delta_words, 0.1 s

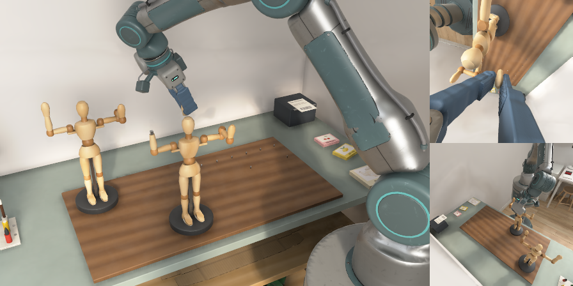R -68 515 1042, 38 89 24, -46 -4 89, 12. Camera 844, 0 51 86, 100 0 0

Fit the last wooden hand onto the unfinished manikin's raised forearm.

R left 38 up 16 near 48 tipaway 1 cw 1 tipright 1 close 4
